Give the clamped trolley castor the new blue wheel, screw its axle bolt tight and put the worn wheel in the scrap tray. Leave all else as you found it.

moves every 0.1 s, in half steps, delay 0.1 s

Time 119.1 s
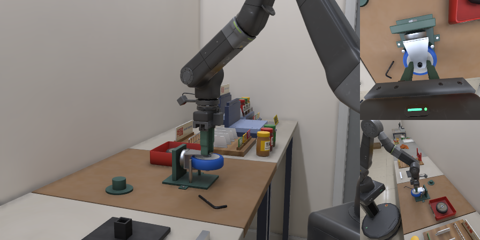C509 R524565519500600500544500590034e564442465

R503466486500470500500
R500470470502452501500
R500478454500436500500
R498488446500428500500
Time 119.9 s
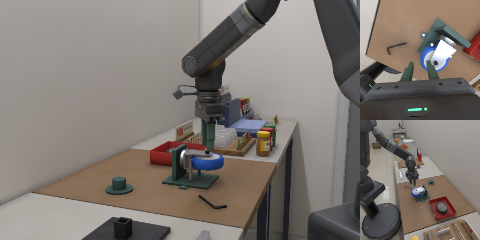C509 R524560504500600501461499592034e568436454

R499516456498424499500
R499516456498422499500
R499518456500422500500
R501518457499422502500
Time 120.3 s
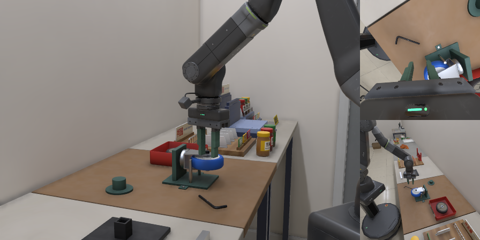C509 R523563494500600500417500556034e567436450

R502520455499422502500
R500524454500424500500
R499528453500424500500
R499532456500430500500
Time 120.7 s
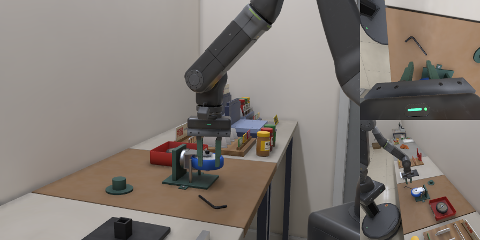C509 R523569485500600500400500502034e564436447

R502534460500440500500
R501528473500460500500
R501518487500478500500
R502510497500488500500
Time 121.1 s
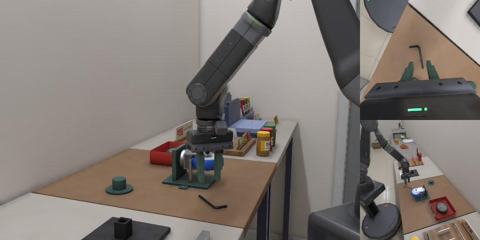C509 R522575478500600500406500466034e560438446

R503506499
R503502499499498502500
hold
R503498499500500500500
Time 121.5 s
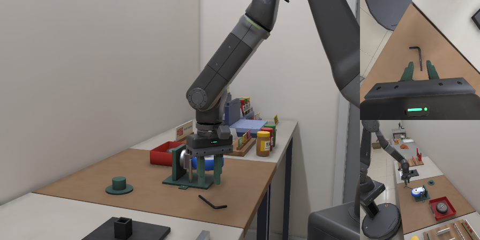C509 R522577477500600500408500460034e559439446

hold
R502500501
R498510508
R493522517
R490542522
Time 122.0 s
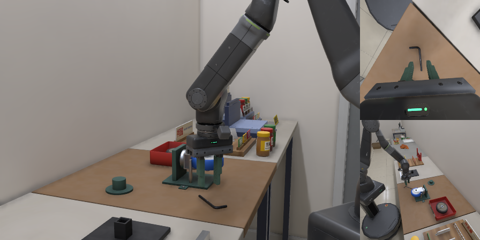C509 R522577478500600500408500460034e558439447

R490556522
R497550514
R499532506
R502516501
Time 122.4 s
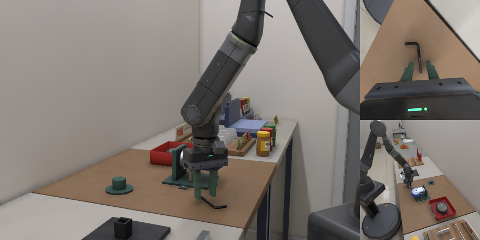C509 R520588482500600500408500461034e549447453

R503508499
R503502499
R503502499500500500466
hold
